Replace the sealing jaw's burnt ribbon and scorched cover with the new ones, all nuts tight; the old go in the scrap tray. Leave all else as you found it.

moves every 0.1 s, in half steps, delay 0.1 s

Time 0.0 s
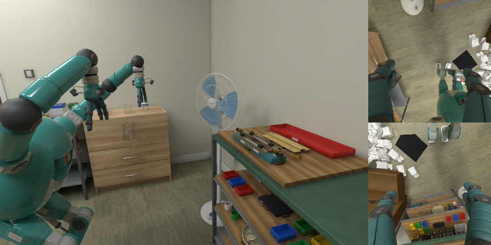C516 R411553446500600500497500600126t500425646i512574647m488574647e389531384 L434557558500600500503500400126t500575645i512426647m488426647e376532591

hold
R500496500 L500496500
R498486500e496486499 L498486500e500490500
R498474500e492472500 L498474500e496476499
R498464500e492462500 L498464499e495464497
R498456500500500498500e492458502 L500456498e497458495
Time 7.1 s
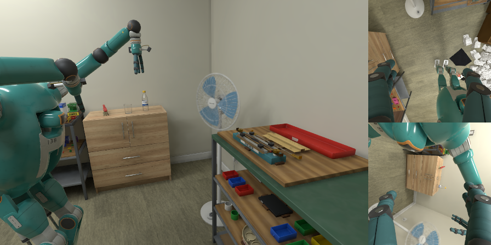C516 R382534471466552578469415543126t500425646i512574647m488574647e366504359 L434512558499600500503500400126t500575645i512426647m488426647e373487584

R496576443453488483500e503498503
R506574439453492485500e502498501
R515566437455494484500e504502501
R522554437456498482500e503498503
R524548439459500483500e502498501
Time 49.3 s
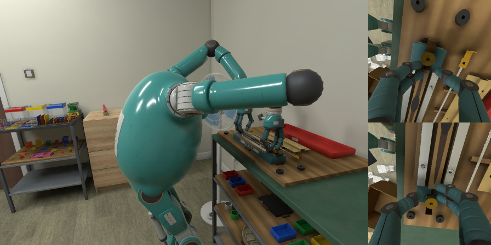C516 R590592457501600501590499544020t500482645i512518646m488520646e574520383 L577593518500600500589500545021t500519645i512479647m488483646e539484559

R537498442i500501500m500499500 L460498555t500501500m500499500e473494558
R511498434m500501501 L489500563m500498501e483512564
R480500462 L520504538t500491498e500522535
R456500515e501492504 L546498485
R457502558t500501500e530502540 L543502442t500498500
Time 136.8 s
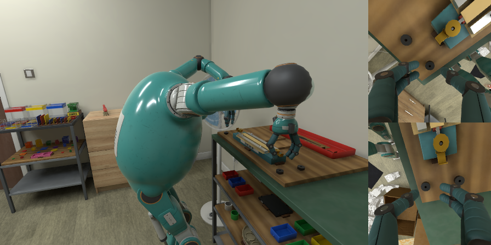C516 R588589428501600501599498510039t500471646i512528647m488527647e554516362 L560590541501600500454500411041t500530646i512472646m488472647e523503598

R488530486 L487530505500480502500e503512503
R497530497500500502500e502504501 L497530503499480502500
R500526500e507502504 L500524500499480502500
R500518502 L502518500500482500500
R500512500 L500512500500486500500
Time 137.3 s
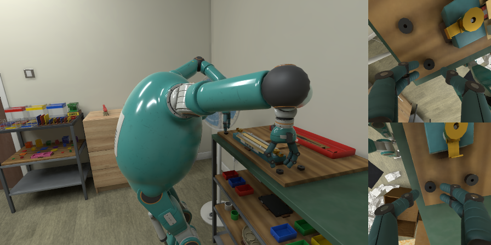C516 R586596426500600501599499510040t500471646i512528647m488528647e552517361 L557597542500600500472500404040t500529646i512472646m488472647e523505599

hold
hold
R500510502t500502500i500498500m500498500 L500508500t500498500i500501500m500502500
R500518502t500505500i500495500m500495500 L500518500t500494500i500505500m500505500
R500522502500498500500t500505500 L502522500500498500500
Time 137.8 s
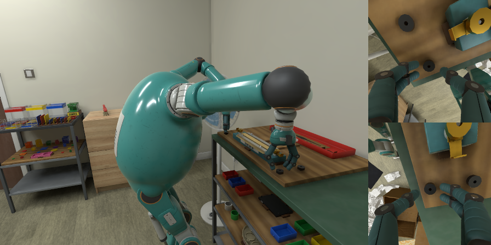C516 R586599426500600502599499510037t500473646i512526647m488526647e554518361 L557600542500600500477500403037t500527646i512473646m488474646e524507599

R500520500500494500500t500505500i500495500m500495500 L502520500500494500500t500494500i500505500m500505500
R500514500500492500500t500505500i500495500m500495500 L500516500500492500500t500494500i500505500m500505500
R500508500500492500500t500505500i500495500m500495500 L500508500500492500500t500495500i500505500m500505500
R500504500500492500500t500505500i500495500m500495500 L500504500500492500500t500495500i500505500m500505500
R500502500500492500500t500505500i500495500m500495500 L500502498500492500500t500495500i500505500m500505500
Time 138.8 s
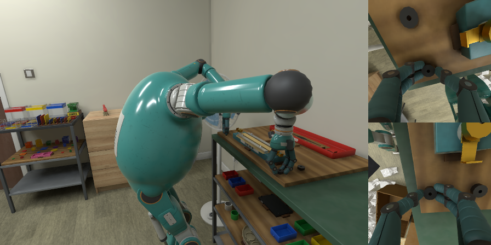C516 R586602427500600501597499524018t500482645i512516647m488517647e555519362 L558603542500600500491500400018t500517646i512483647m488482647e525509599

R500488500500496500500 L500486500500488500500t500488495i500509497m500510496
R500470500500506500500i500488495m500488495 L500470500500460500500m500510497
R498454500500518500500t500515494 L500456498500430500500e485468499
R499440504500522500500m500488496 L501440494500416500500
R498434519500524500500 L506432484500414500500t500487495i500511496m500512496
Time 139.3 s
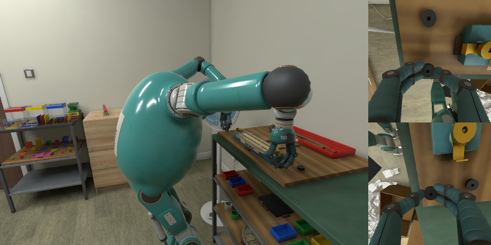C516 R585595427501600502598499517016t500483645i512516646m488517646e553517361 L558596541500600500529500404017t500516645i512482646m488482647e523505599

R495454555500524502500 L519454452500414500500t500485494i500512496m500513496
R491480589500524502500e567508554 L531482418500414502500t500484493i500513495m500514495e561476430
R492498603500524500500e577512570 L538498404500414502500m500513495
R491502605500524500500e578516582 L540500402500412500500
R488502604500524500500e570514584 L536502405500414498500i500512496
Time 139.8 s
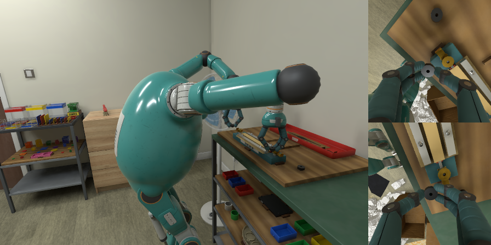C516 R583586447500600502600500495016t500483645i512516646m488517646e564517371 L565587523499600500590501456016t500516645i512483646m488483646e532497586

R488504595500524500500e560514584 L532506412500416500500
R491508572502520500500e538508565 L527506434500430498500
R492518545500514500500e525514541 L517516459500450500500
R497510521e511508520 L509510479498472500500
R498504507
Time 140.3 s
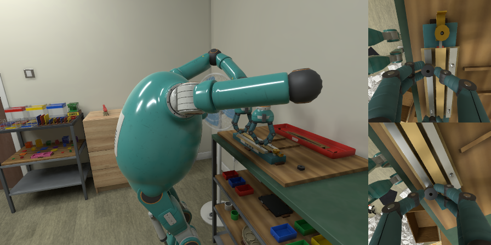C516 R581589466500600501597500477016t500483645i512516646m488517646e578521391 L572590505499600500598501519016t500516645i512483646m488483646e544497564

R500498500502500500500 L500500500500500498500
R500498500 L500498500
hold
hold
R500502502 L500502502
R499504502 L502502501
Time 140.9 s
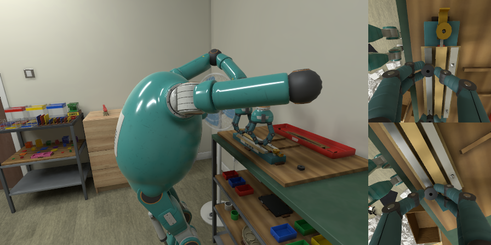C516 R581589466500600502597500477016t500483645i512516646m488517646e578521391 L572590505500600500598500519016t500516645i512483646m488483646e544497565

R499506502 L502504500
R500508500500508500500 L500508500500508500500
R502510500500548500500 L500510500500548500500
R502510501500592502500 L500510498500592500500
R502508501500610502500e501500506 L500508498500610500500
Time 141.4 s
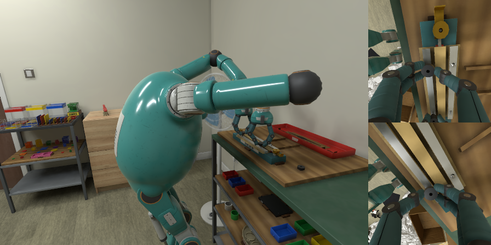C516 R581591467500600502589501454016t500483645i512516646m488517646e579522392 L573592505500600500600500494016t500516645i512483646m488483646e545500566

R502504501500612500500e501494504 L500504498500612500500
R502500501500614500500 L500502498500614500500
R502500501500608500500 L498500499500606500500
R502500501500566500500 L500500500500566500500e500504502
R502500501500522500500
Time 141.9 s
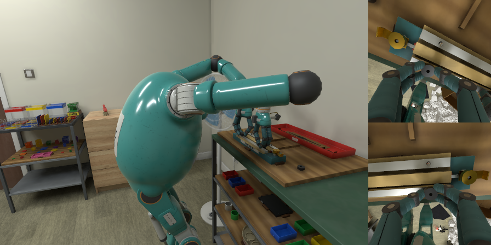C516 R581592467500600502508502400016t500484645i512515646m488517646e579522392 L572593504500600500549500413016t500516645i512483646m488483646e547505568

L500500500500504498500
hold
hold
R521498487t500511496i500492497m500490497 L477498506t500488496i500509497m500510497
R538498478t500504499i500497499m500497499 L456498507t500496499i500503499m500503499
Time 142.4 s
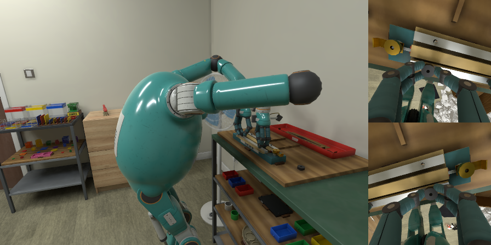C516 R581592467500600502504502400016t500484645i512515646m488517646e579522392 L572593504500600500544500410016t500516645i512483646m488483646e546505568

R535498500t500501500i500503501m500501500 L466500486501500504500t500499499i500498500m500496501
R501500531t500498500i500507502m500504501 L503500470t500498498i500496500m500492502
R460500528m500504501 L547498491t500503500
R428502509e501492506 L570500524
R444502481i500502500m500491498 L543502543i500509498
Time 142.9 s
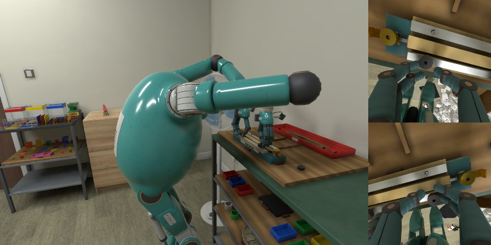C516 R583591469500600501504501400022t500482645i512516646m488527648e580522394 L571592502499600501545501410023t500517645i512473648m488483646e547505566

R478502462m500494499 L502500543i500506499m500508498
R536502471i500494499m500498500 L453500511t500501500i500503500
R570500493t500499500i500498500 L434500475i500501501m500502500
R560500518m500501500 L452504454
R513502538t500508498i500501500 L500502459t500491498m500499501
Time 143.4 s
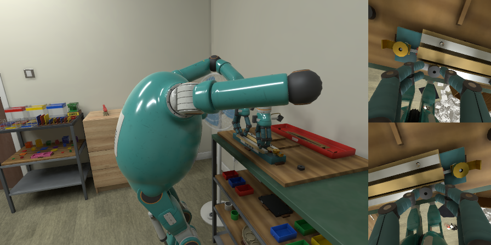C516 R584591464500600502504502400027t500474647i512518646m488518647e577521389 L569592506500600499545499411029t500527647i512482646m488482646e545505571

R462500532t500502499 L547498489e511506479
R428500507e501490506 L567500523t500499500e503510503
R443500479t500499500m500490498 L543500543t500501500i500510497
R482502461i500492499 L502500543t500501500i500505498m500508498
R538502470i500495499m500498499 L453502511i500501499
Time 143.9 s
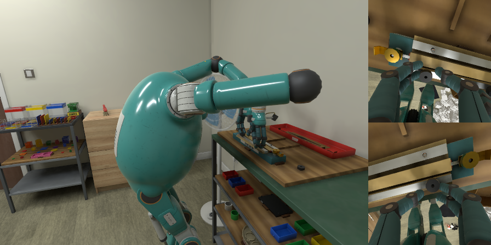C516 R576591467500600502504502400024t500481645i512523647m488520647e579521392 L576592506499600500545500411024t500519645i512480647m488477648e547506569

R571500495i500498500 L432500475i500499500m500502499
R561500520m500501500 L452504454
R511500538t500508498 L502502458t500490498
R461498532t500503500i500501500 L547500489t500497499
R428500507t500501500 L568500525t500499500m500499500e502510501
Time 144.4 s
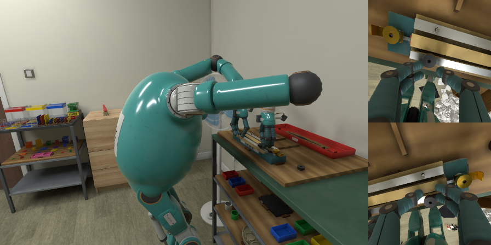C516 R585591469500600502504502400025t500480645i512518646m488525648e580522394 L569592501499600500545501410025t500520645i512474647m488482646e547506566

R445502478m500490498 L543500543i500510498
R482502461t500499500i500492498 L505500544i500506499m500507499
R538502470i500495499m500498500 L454502513i500502500
R571500495i500498500e500496500 L432500475m500502500
R561500520t500505499 L449502453
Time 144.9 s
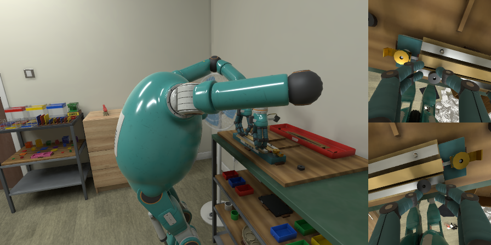C516 R579592464499600502505502400027t500475646i512519646m488518646e577522388 L574592509501600499545499411027t500525647i512482646m488481646e545505572

R513500538t500508498 L500502457t500490497i500499500
R461498532t500503500 L549498488t500497499
R428500507t500501500 L568500525
R443502479t500499500m500491498 L543502543i500510498
R483504463 L502500543t500501500
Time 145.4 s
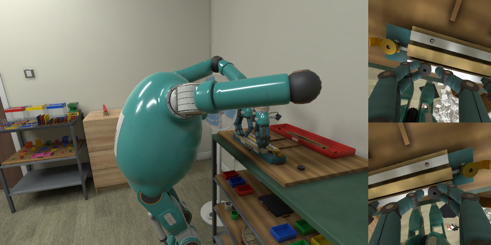C516 R579591468501600501504501400027t500481645i512526648m488523648e580521394 L574593504499600500545501411027t500519645i512477647m488474648e547507567

R538502470i500495499 L453500511i500502500m500505499e484482520
R571500495i500499499m500500499 L432500475m500502499e496478491
R561500520t500505499m500501500 L450504455t500495499
R511502538t500508499m500501500 L502504458t500491498
R461500532t500503500 L549500488m500499500
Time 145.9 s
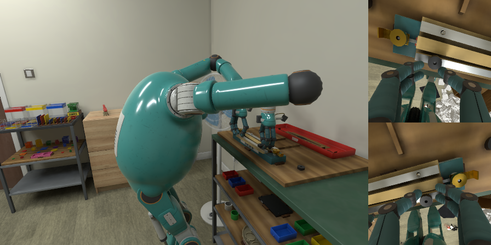C516 R586592467499600502504502400023t500479646i512519646m488519646e580522393 L567593502500600500545500410023t500522645i512481647m488482646e547505566

R428500507t500501500i500500501m500497500 L570500524t500499500
R443500479t500499500m500490498e488490478 L543500543i500510498
R482502461i500492499e480488462 L502500543m500507499
R538500472m500498500 L453502511i500501499m500505499
R570502493 L432500475i500499500m500502500e496480493
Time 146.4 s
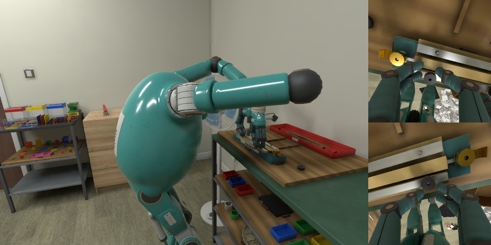C516 R577592464500600502504502400023t500479646i512520647m488518646e577521389 L574593509500600500545500411023t500521646i512482646m488480646e545506572

R561500520 L452502454i500499500
R513502538t500508498m500501500 L498502457t500490498
R461500532t500503500 L547500489t500497499
R428500507t500501500 L570500524
R445502478m500490498 L543500543i500510498
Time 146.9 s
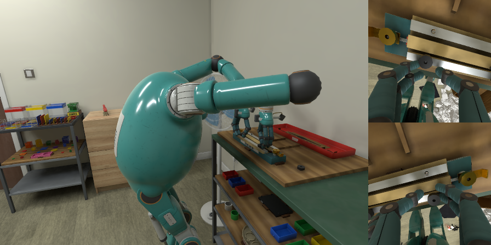C516 R581592469501600501504501400027t500481645i512522648m488526648e580521394 L572593502499600500545501411026t500519645i512473648m488479647e547507567

R483502463 L505498544i500507499
R538500472m500498500 L453500511i500502500
R571500495 L434500475e496480493
R561500520m500501500 L449504451i500499500
R515500535t500507498 L487506454t500490498
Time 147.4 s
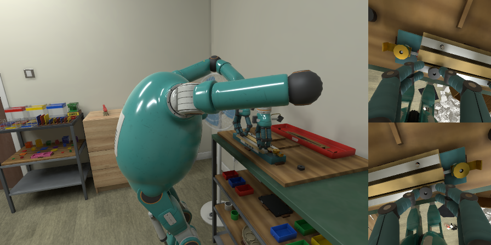C516 R586592465500600502504502400025t500477646i512519647m488518647e578522391 L568593505500600500545500411028t500526646i512482647m488481647e546504569

R480500521t500502500 L522500488t500496499
R466500496e496490493 L530500522t500499500
R471500491t500499500m500493498 L527500524i500507499
R489500497m500493499
Rm500498500 Lt500501500i500502500
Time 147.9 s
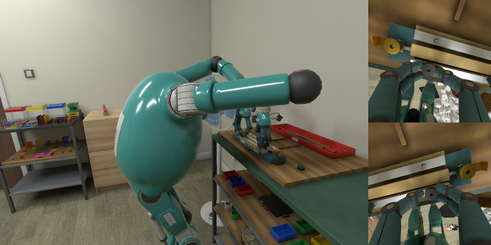C516 R581592467500600502504502400022t500480646i512519647m488520647e579521392 L572593504500600500545500410022t500520645i512481647m488481647e547506569

hold
Rt500504500 Lt500496500m500504500
R500500500500504500500t500505500 L500500500500504500500m500505500
R498500499500508500500t500505500 L500500500500506500500t500498500m500505500
R498500499500508500500t500505498i500495498m500494498 L500500500500506500500t500494498i500506498m500505498
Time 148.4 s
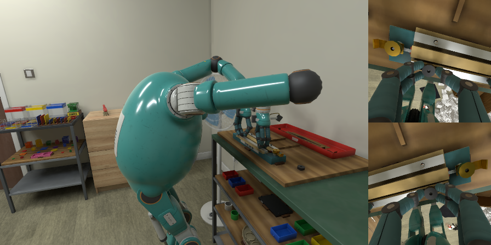C516 R581592467500600502501502400020t500482646i512519647m488519647e579521392 L572593504500600500542500409020t500519646i512481647m488483647e547506569

R498502499500510500500t500518491i500485494m500485494 L500500500500512500500t500481491i500516494m500514493
R500502498500528500500t500529483i500475489m500476489 L500500500500528500500t500470484i500524490m500523489
R500500498500546500500t500532481i500473488m500475489 L500500500500546500500t500468481i500524489m500525488
R500498498498556500500 L500498500500554500500t500471484i500521491m500523490e500502500
R498498499498558500500i500475489 L500498500500556500500t500469482i500523489m500525488
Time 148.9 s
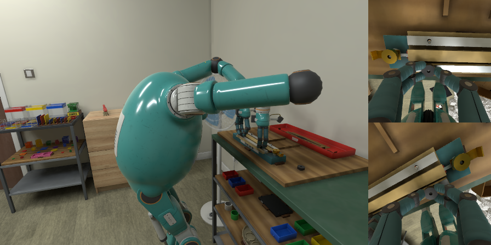C516 R581592467500600502471502404015t500484645i512516646m488515646e579521392 L572593504499600500513500401014t500516644i512485646m488485646e547507569

R498498500500556500500 L500498500500556498500
R498498500500556502500 L500498502500556498500
R498498500500558502500 L502498501500558500500
R498498500500558500500e500492498 L502498500500558500500
R498498500500558500500 L502498500500558500500
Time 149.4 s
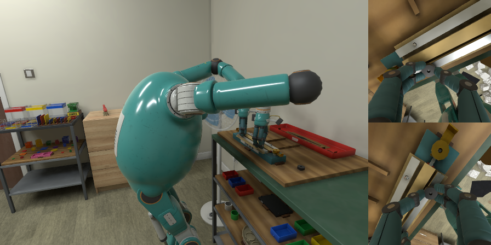C516 R581592467500600501427501432015t500484645i512516646m488516646e579521392 L572593504499600500461500408014t500516644i512485646m488485646e547510570

R498498500500554500500 L502498500500554498500e499500502
R498498500500534500500 L502498500500536498500
R498498500500514500500
hold
hold
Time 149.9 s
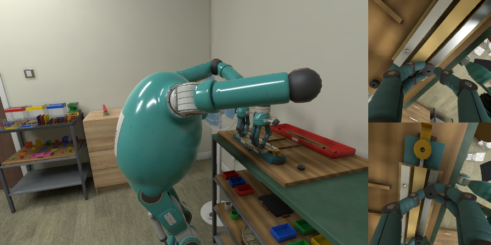C516 R581592467500600501412501452016t500484645i512517646m488516646e579520392 L571593504500600500440500420014t500516644i512484646m488486646e547510570

Rt500517493i500486495m500488496 L504496499t500483492i500513495m500512495
Rt500499500i500499500m500499500 Lt500499500i500501500m500501500
R500496500t500499500i500501500m500501500 L504496499t500501500i500499500m500499500
R500496500t500498500i500503500m500503500 Lt500502500i500498500m500497500
Rt500498500i500504500m500504500 L503496497t500503500i500497500m500496500
R502494500502498500500t500493500i500508500m500508500 L503492497t500508500i500492500m500490500
R500482500500486500500t500490500i500509500m500509500 L501482498t500511500i500491500m500488500
